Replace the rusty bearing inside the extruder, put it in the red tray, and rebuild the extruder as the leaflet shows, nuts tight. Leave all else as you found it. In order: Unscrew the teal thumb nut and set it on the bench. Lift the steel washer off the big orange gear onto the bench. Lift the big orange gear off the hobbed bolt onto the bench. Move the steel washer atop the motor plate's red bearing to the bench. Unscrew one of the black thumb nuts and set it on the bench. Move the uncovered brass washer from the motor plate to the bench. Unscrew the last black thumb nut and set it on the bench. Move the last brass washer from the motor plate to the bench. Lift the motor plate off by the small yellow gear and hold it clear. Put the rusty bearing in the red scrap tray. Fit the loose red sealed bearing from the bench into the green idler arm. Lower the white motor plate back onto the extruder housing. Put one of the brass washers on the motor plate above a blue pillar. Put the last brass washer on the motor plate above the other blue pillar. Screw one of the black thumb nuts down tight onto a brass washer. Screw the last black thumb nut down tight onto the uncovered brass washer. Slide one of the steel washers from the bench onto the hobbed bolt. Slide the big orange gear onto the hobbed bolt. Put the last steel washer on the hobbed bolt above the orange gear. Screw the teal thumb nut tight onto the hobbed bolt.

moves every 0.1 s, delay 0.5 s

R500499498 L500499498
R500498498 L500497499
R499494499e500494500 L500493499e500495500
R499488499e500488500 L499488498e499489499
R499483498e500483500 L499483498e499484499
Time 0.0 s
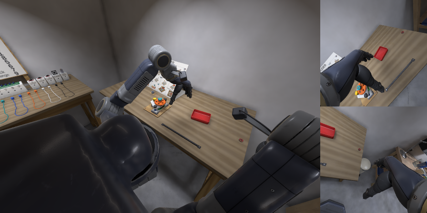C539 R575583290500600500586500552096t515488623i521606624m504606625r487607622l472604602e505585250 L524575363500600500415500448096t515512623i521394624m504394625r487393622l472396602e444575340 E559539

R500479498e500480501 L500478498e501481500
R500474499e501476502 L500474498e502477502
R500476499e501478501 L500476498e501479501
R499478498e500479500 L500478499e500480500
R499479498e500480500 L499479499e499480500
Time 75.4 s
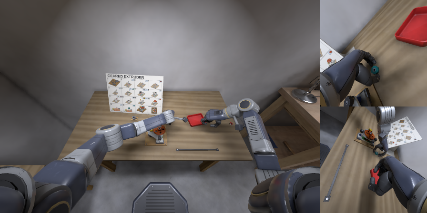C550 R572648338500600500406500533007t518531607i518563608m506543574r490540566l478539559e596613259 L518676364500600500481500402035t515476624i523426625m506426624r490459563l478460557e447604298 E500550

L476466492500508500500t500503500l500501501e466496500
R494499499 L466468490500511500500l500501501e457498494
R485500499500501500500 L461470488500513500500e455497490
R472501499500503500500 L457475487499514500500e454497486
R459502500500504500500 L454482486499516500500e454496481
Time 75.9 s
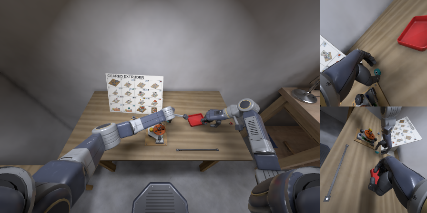C550 R572648338500600500406500533007t518531607i518563608m506543574r490540566l478539559e596613258 L517666364500600500479500402039t515480624i523426625m506426625r490460565l479460558e444603299 E500550

R451503500500505500500 L452490486500517500500e455495477
R447503500500505500500 L451496486500517500500e457494474
R446503499501505500500 L450499485499517500500e461492473
R446503499501506500500 L450499485499517500500e464489473
R447503500500506500500 L450499485500517500500e468487473
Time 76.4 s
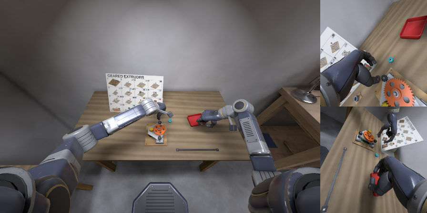C550 R564648338500600500407500536007t518531607i518563608m506543574r490540566l478539559e594614258 L497650358500600500458500409041t515481624i523425625m506426625r490460566l479461559e420601294 E500550

R447503500500505500500 L451499486500518500500e474489474
R447502500501505500500 L451498486499518501500e479491476
R447502499501505501500 L451498486499517501500e483492478
R450502499500505501500 L453498486500517500500e487494480
R454501500500505500500 L455498486500516500500e490495484
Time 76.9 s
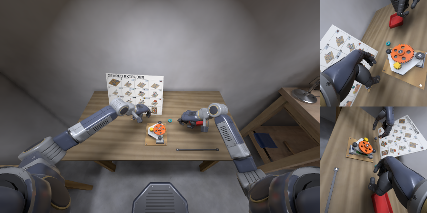C550 R535650339500600500411500545007t518531607i518563608m506543574r490540566l478539559e585620259 L470648350500600501431501428041t515481624i523425625m506426625r490460566l479461559e398598279 E500550

R464502500501504500500 L463498489500513500500e493495490
R479504499 L475499492500510500500
R492503499500501501500 L487499495500506501500
L496499497
hold
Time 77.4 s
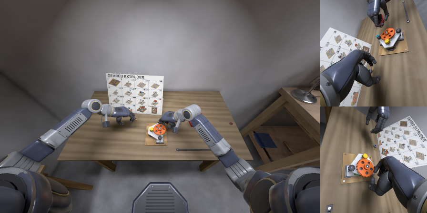C550 R506652339500600499415501553007t518531607i518563608m506543574r490540566l478539559e577620268 L443647343500600501412500453041t515481624i523425625m506426625r490460566l479461559e386593265 E500550

hold
hold
R500500499
hold
L502499500
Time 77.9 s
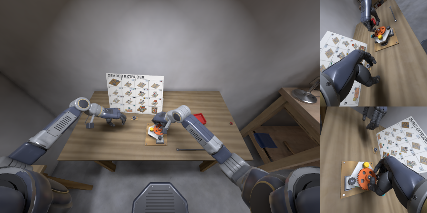C550 R498653339500600499417500556007t518531607i518563608m506543574r490540566l478539559e573620273 L433647340500600501406500465041t515481624i523425625m506426625r490460566l479461559e384592261 E500550

hold
L501499499
hold
hold
R502505499
R502510499
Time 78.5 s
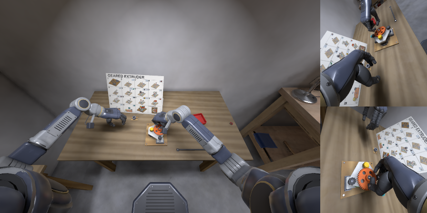C550 R497653339500600500417500556007t518531607i518563608m506543574r490540566l478539559e573620272 L434647340500600501406500465041t515481624i523425625m506426625r490460566l479461559e384592261 E500550

R502512499
R502511498
R501508499501500500500
R500505499
hold
hold
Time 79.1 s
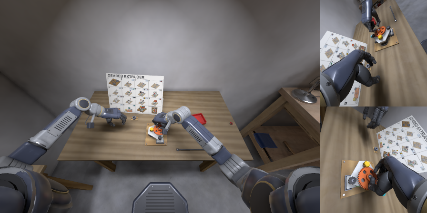C550 R498656339500600500417500556007t518531607i518563608m506543574r490540566l478539559e573620271 L434647340500600501407500464041t515481624i523425625m506426625r490460566l479461559e384592261 E500550

R501500499t500504500i501496501
R501498499t500505500
Ri500495500
Rt500501500i500497500
Rt500500498i500497498m500500499
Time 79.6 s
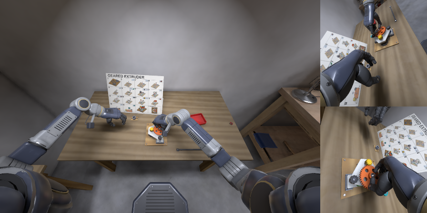C550 R498659339500600500417500556007t518531606i518563607m506543574r490540566l478539559e572621270 L434647340500600501407500464041t515481624i523425625m506426625r490460566l479461559e384592261 E500550

Rt500502497i501496497m500500497r500500497l501500497
hold
Rt500504499i500496499m500500497r500500497
Rt500502499i500497499m500500497r500500497l500500498
Rm500500497r500501498l500501498
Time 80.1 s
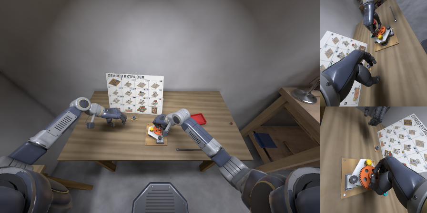C550 R498659339500600500417500556003t518534607i518559609m506543574r490540566l478539559e572621270 L434647340500600501407500464041t515481624i523425625m506426625r490460566l479461559e384592261 E500550

R502500498
Rr500501499
hold
hold
R501497499
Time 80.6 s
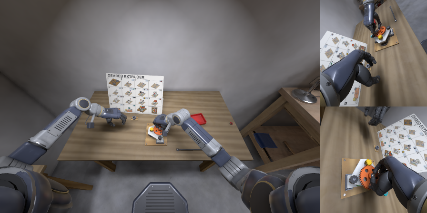C550 R498659339500600500417500556003t517533606i518559608m506544570r490540562l479539556e572621270 L434647340500600501407500464041t515481624i523425625m506426625r490460566l479461559e384592261 E500550

R501494499
R501493499
R501493499
R501493499
R501494499
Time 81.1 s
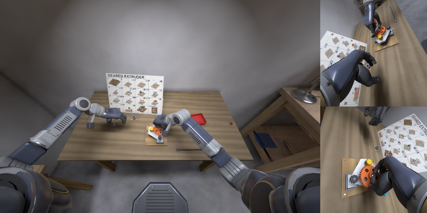C550 R498659339500600500417500556003t517533606i518559608m506544568r490541560l479540555e572621269 L434647340500600501407500464041t515481624i523425625m506426625r490460566l479461559e384592261 E500550

R501496499
hold
hold
hold
R503494500
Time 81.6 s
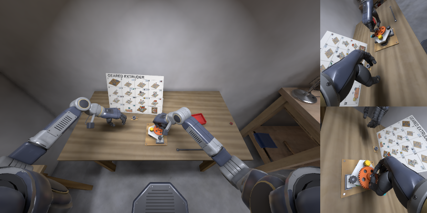C550 R498656339500600500417500556003t517533606i518559608m506544568r490541560l479540555e573621270 L434647340500600501407500464041t515481624i523425625m506426625r490460566l479461559e384592261 E500550

R506490501
R516492505
R528498508
R536507511500501500500e512498494
R540516513
R538524513
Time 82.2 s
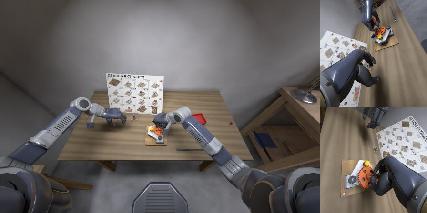C550 R499654339500600500417500556003t517533606i518559608m506544568r490541560l479540555e573621271 L434647340500600501407500464041t515481624i523425625m506426625r490460566l479461559e384592261 E500550

R533531511
R527535509
R521535506
R511530502
R504523500
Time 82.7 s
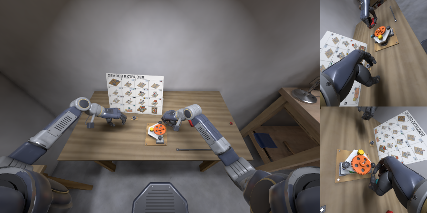C550 R514656344500600500418500557003t517533606i518559608m506544568r490541560l479540555e578620268 L434647340500600501407500464041t515481624i523425625m506426625r490460566l479461559e384592261 E500550

R500514499
R500508499
R500506499
R500506499
hold
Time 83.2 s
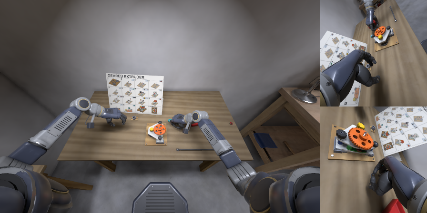C550 R526674349500600500418500557003t517533606i518559608m506544568r490541560l479540555e578621265 L434647340500600501407500464041t515481624i523425625m506426625r490460566l479461559e384592261 E500550

hold
R501500499t500501500 Li500499500
Ri500499500 Lt500496500i500501500m500502500r500500499
Rt500499500i500501500 Lt500499500m500501500r500501500
Rt500498500i500503500 Lt500496500m500502500r500500499
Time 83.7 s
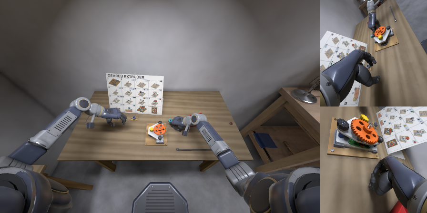C550 R526680349500600500418500557003t517533606i518559608m506544568r490541560l479540555e577622265 L434647340500600501407500464041t515481624i523425625m506426625r490460566l479461559e384592261 E500550

Rt500496500i499504500 Lt500501500m500499500r500500501
Rt500495500i499505500
Rt500497500i499506500m500500503r500500502l500500502
Ri499505500m500500504r500500503l500499503
Ri499504500m500500504r500500503
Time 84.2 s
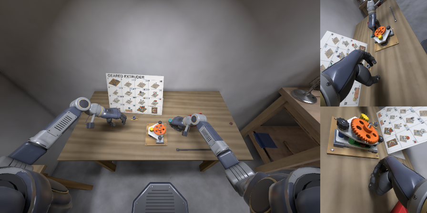C550 R526680349500600500418500557003t517533607i518559608m506544568r490541560l479540555e577622265 L434647340500600501407500464038t515479624i523426625m506427625r490460566l479461559e384592261 E500550

Rm500500503l500499502
Ri500501501r500500502l500500502 L502499499
Rt500501500r500499502 L509499499500499500500
R501498499t500503499i500498499m500500499r500500501l501500500 L519500498500497500500
R501492499t500504499i500496499m500500497r500500497l501500497 L533501498500495500500
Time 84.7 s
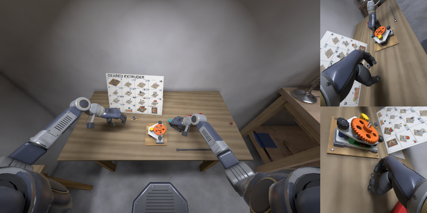C550 R527680349500600500418500557012t517528606i517566607m506543571r490541562l479540556e577622265 L434647340500600501407500464039t515480624i523426625m506426625r490460566l479461559e384592261 E500550

R501484499m500500497 L544500498500493500500e506503511
R505473498t500502499m500500497 L550500497500492500500e508503515
R511465496500498500500t500497501i500501501m500500502r500500502l500500502e512494502 L552500497500492500500e510504518
R525466494500494500500m500500504 L553500497500492500500e514505522
R539470491499491500500 L553501497501492500500e517507523
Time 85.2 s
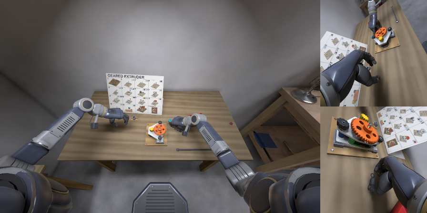C550 R527679349500600500418500557010t518530606i517567607m506543573r490540565l479539559e577622265 L439647340500600500408500461039t515480624i523426625m506426625r490460566l479461559e385592261 E500550

R545471489499490500500r499500502l500500502 L553501497501492499500e521509524
R545471489500490500500l500500501 L552500497500492499500
R544472490500490500500r500500501 L550500497500492500500
R541475490499491500500 L545500497500492500500
R531481492499493500500 L533500498500494500500
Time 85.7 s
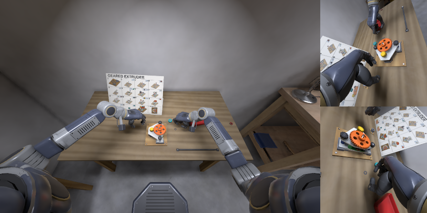C550 R535664348500600501414500552010t518529606i518565608m506543573r491540564l479539558e582620264 L467648339499600500414499448039t515480624i523426625m506426625r490460566l479461559e390595270 E500550

R519487495500495500500 L521500499500496499500
R508493497 L509500498
hold
R499499499
hold
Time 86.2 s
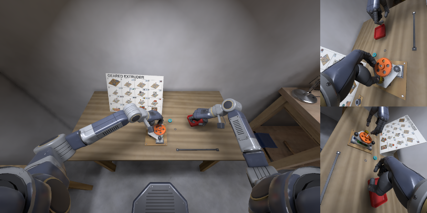C550 R558649342500600500407500536011t518529606i518565608m506543574r490540566l479539559e591615262 L493648338500600500423499437039t515480624i523426625m506426625r490460566l479461559e403600283 E500550

hold
L500500499
R499500499
L499500499
hold
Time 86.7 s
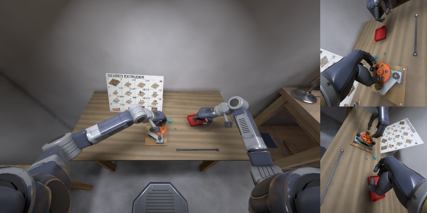C550 R561647342500600500406500533011t518529606i518565608m506543574r490540566l479539559e594613262 L497648338500600500424500435039t515480624i523426625m506426625r490460566l479461559e408602285 E500550

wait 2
L499506499
L499512499
L499514499e502502499
L500513499
L500511500
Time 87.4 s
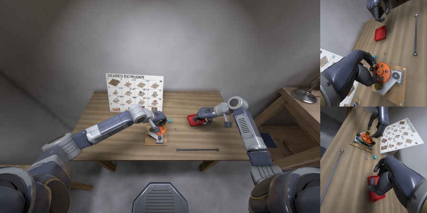C550 R561647342500600500406500533011t518529606i518565608m506543574r490540566l479539559e594613262 L497649338500600500424500435039t515480624i523426625m506426625r490460566l479461559e408602285 E500550

L499510499
L499506498
hold
hold
hold
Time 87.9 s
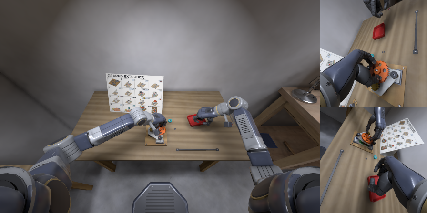C550 R561647342500600500406500533011t518529606i518565608m506543574r490540566l479539559e594613262 L497655338500600500424500435039t515480624i523426625m506426625r490460566l479461559e408603284 E500550

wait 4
Lt500496500i500504500m500505500
hold
Lm500505500
Lt500497500i500503500m500505500
Lt500497500i500503500m500505500
Lt500497500i500503500m500505500
Lt500497500i500503500m500505500
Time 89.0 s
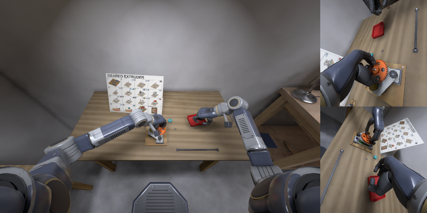C550 R561647342500600500406500533011t518529606i518565608m506543574r490540566l479539559e594613262 L497657338500600500424500435037t515479624i523427625m506427625r490460566l479461559e409605283 E500550

Lt500497500i500503500m500505500
Lt500501500i500503500m499500500
Li500503500
Li500503500m500499499
Lt500499500i500499500m501500500
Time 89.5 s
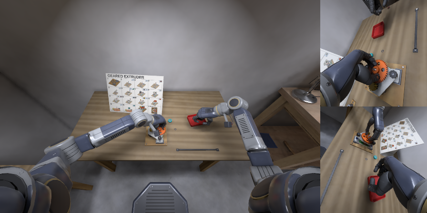C550 R561647342500600500406500533011t518529606i518565608m506543574r490540566l479539559e594613262 L497657338500600500424500435025t515474624i523433625m506436625r490460566l479461559e409605283 E500550

Lt500495499i500500499m500503499r500500499
L499499499t500493499i500501499r500500497l500500498
L499497499t500495499
L500494499t500495499i500502500m500503499r500500497l501500497
L500491499t501494499i500503500m500504499r500500497
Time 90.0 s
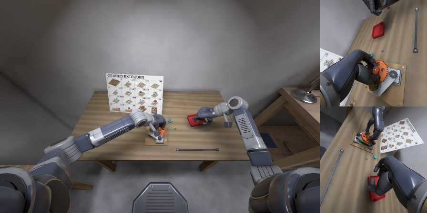C550 R561647342500600500406500533011t518529606i518565608m506543574r490540566l479539559e594613262 L497657338500600500424500435023t515475624i523437625m506437625r490460566l479461559e409605283 E500550

L500490499r500500497l501499498
L499489499t501493498i499504499r500500497l500500498
L499488499t500492498m500505498r500500497l500500498
L500487499i499504499l500500498
L500488499r500499498l500499498
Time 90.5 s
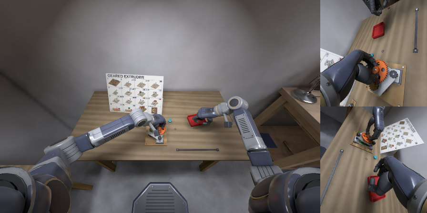C550 R561647342500600500406500533011t518529606i518565608m506543574r490540566l479539559e594613262 L497656338500600500424500435021t515472624i524436625m506437625r490460563l479461557e408604283 E500550

L500492499
L499496499
Lr499499498l500499499
hold
hold
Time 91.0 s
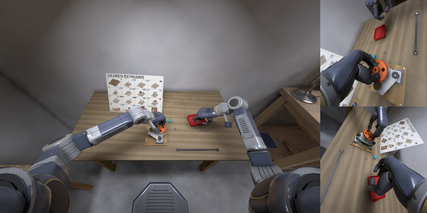C550 R561647342500600500406500533011t518529606i518565608m506543574r490540566l479539559e594613262 L497650338500600500424500435020t515472624i523437625m506438625r490460559l479460553e408603285 E500550

L497496499r500498499l500499499
L492493500
L480494503e487493495
L468498506e480492489
L458502507e478494483
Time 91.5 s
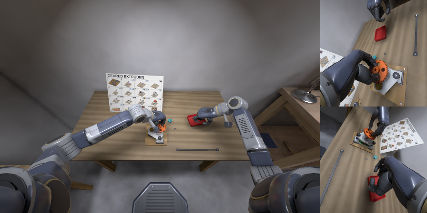C550 R561647342500600500406500533011t518529606i518565608m506543574r490540566l479539559e594613262 L497648338500600500424500435020t515472624i523437625m506438625r490459557l478459552e407602285 E500550

L453506508e478495479
R499499499 L454512508500499500500e481497479
L456519508e486499480
L459524508e490501482
L461526507
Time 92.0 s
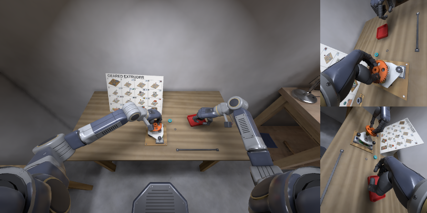C550 R561647342500600500406500533011t518529606i518565608m506543574r490540566l479539559e594613262 L489646340500600500424500435020t515472624i523437625m506438625r490457556l478458551e402600282 E500550

L467528505
L474527504
L485525502
L495522500501500501500
L500516499
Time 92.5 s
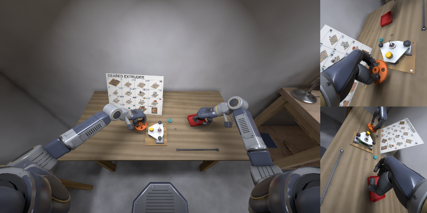C550 R561647342500600500406500533011t518529606i518565608m506543574r490540566l479539559e594613262 L464655345500600500425500434020t515472624i523437625m506438625r490457556l478458551e393599271 E500550

L501509499
L500506499t499492499
L500505499e501500503
L500503499e500499503
hold
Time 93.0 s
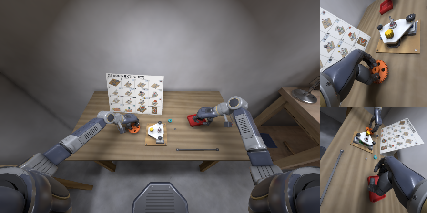C550 R561647342500600500406500533011t518529606i518565608m506543574r490540566l479539559e594613262 L453669347500600500425500434020t515472624i523437625m506438625r490457556l478458551e394603266 E500550

hold
Rt500501500 Lt500494498m500503499
Rt500503499i500497499m500500499r500500499l500500499 Lt500498500i500501500m500501500
Rt500502500i500498500m500501500r499500500l501500500 Lt500501500i500499500m500499500
Rt500502499i500498499 Lt500502500i500498500m500498500
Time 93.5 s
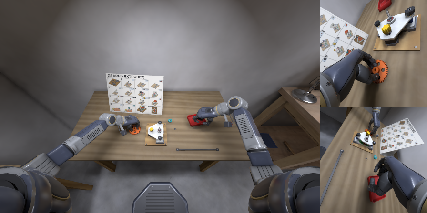C550 R561647342500600500406500533011t518529606i518565608m506543574r490540566l479539559e594613262 L453673347500600500425500434020t514472625i523437625m506438625r490457556l478458551e395604266 E500550

Rt500500501i500499500m500500501r500500501l500500501 Lt500503500i500496500m500497500
Rt500501500i500498500m500499500r501500500l500500499 Lt500504500i500495500m500496500
Rt500502499i500497499m500500497r500500497l500500497 Lt500506500i500492500m500491500r500502504l500502503
Rt500499500i500500501m499500500r499500500l501500500 Lt501505500m500492500r500501504l501503505
Ri500501501m500500501r500500501l500500501 Lr500502507l500501503
Rt500499501m500500502 Ll501501505
R498500499 Lr500500503
R492500498500501500500 L500499499r500500502l501501504
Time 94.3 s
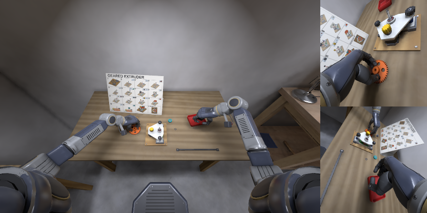C550 R561647342500600500406500533007t518531606i518563607m506543574r490540566l479539559e594613262 L453673347500600500425500434027t514476625i523433625m506434625r490457556l478458551e395604266 E500550

R484501498500502500500 Lr500500502
R473503498500503500500e493504501
R462504498500504500500e490506501 L500498499r500500501
R456505497500505500500e486508502 L500494499
R453505497500506500500 L500488499
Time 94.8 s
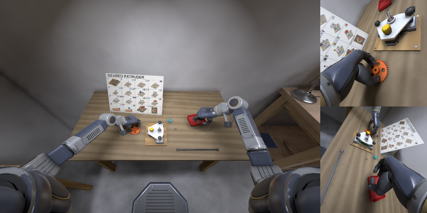C550 R561647342500600500406500533007t518531607i518563608m506543574r490540566l478539559e594613262 L453673347500600500425500434039t515480625i523427625m506426625r490459563l479461558e395604266 E500550

R452504497500506500500 L499482499
R452504496500505500500 L498477498500501500500
R453504497501505500500 L493477496500504500500
R453503497501506500500 L485480493500508500500
R453502497501506500500e487501513 L476477491500513500500
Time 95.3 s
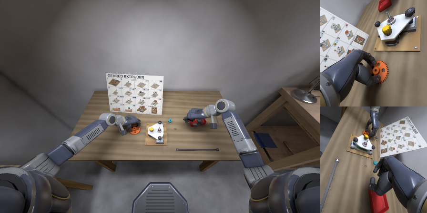C550 R544649341500600500408500539007t518531607i518563608m506543574r490540566l478539559e589616262 L453672347500600500425500434039t515481625i523427625m506426625r490460566l479461560e394603266 E500550

R454501497500506500500e488499516 L471473489500516500500
R460501497500505501500e487499515 L471473489499516500500
R468501498501504501500e488499512 L473475490499514500500
R481504499 L481481492500510500500
R492507499500501500500 L489488494500507500500
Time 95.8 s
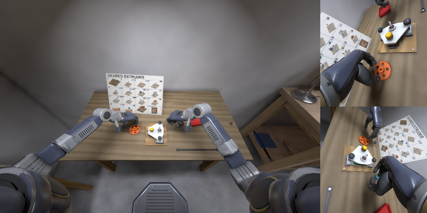C550 R518652340501600500413501549007t518531607i518563608m506543574r490540566l478539559e580620266 L449661346500600501421500439039t515481625i523427625m506426625r490460566l479461560e390599265 E500550

R499505498 L495494497
hold
R502500499
hold
hold
